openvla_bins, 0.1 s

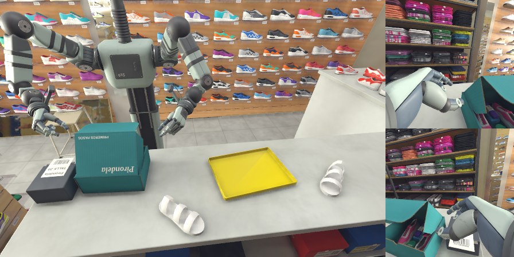R -475 7 658, 83 52 20, -6 44 -90, 23, tips 13 15 105, 12 64 106, 6 36 62, -8 34 55. L -112 9 657, -76 65 5, -28 -39 88, 23, tips 13 -14 104, 13 -65 105, 6 -36 62, -8 -34 55. Base. Camera 586, -1 -81 -59

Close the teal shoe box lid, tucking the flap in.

132 123 129 118 106 128 75 128 128 128 128 128 128 128 128 128 128 128 128 127 130 119 120 152 127 76 128 128 128 128 128 128 128 128 128 128 128 128 128 128 128
